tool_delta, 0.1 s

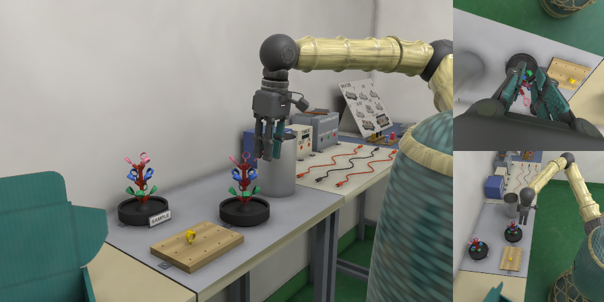R 94 239 900, -10 99 5, -67 -3 -74, 21. Camera 1261, -1 26 97, 100 2 0

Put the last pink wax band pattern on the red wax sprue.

R495493511501500497497
